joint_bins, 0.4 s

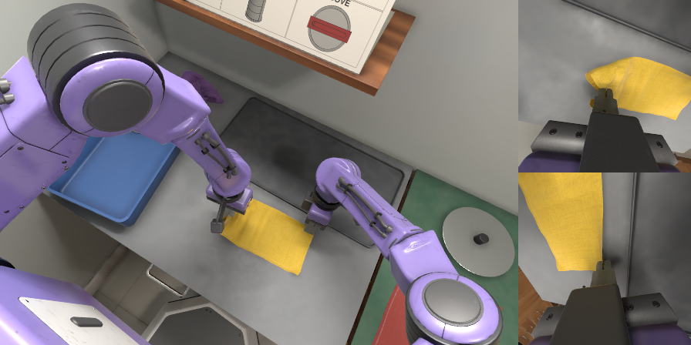R joints 81 11 58 61 -46 -82 -31, 503 -93 26, -27 -4 -96, 95 14 -27, 2. L joints 122 -19 12 105 2 -17 38, 418 100 62, -1 0 -100, 17 -99 0, 2. Torso joints 832. Base. Camera 219 -79 798, 40 22 -89, 55 -84 4

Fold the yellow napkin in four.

129 128 128 128 128 128 128 50 135 126 132 129 131 123 131 5 128 128 128 128
